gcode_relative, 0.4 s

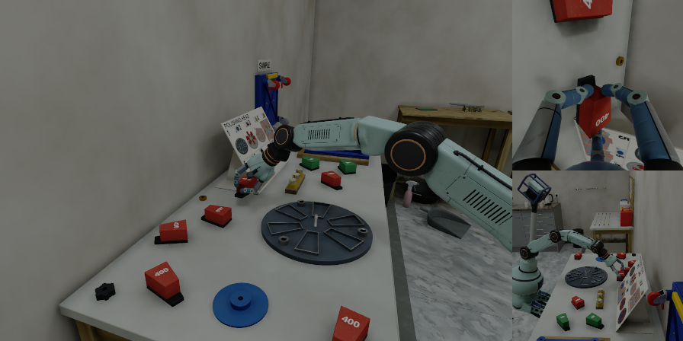R 756 -286 79, 66 -7 -75, 59 -56 58, 56, tips 0 -16 147, 13 7 147, -68 38 147. Base. Camera 396 573 499, 31 -88 -36, -94 -34 0

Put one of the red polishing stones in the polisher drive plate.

G91 G1 X-75.9 Y15.1 Z28.8 A0.0 B0.2 C1.8 S41.4
